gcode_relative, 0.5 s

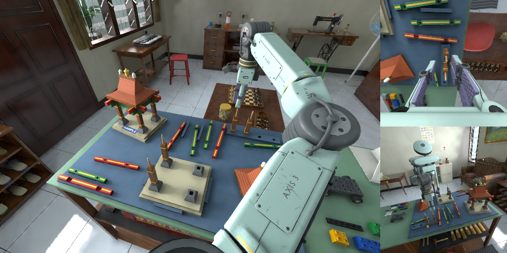R 796 -239 210, 0 1 -100, 95 -31 0, 34. Base. Camera 240 -5 567, 75 -4 -66, -6 -100 0

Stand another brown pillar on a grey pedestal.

G91 G1 X3.0 Y-5.8 Z-15.0
